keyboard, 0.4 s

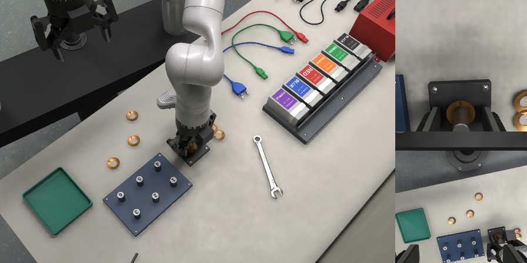R -193 578 504, 0 100 0, 84 0 54, 85. L 18 866 448, 0 100 1, 74 -1 67, 46. Camera 903, 3 87 48, 100 -4 0

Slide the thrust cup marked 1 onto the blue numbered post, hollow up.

L> f3 x26
